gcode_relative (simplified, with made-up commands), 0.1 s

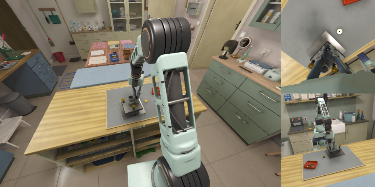R 536 68 110, 0 1 -100, -35 -94 -1, 13. Base. Camera 1 122 649, 71 -11 -69, -16 -99 0

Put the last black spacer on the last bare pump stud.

G91 G1 X0.0 Y0.0 Z-2.7 A0.0 B0.0 C0.0 S7.5
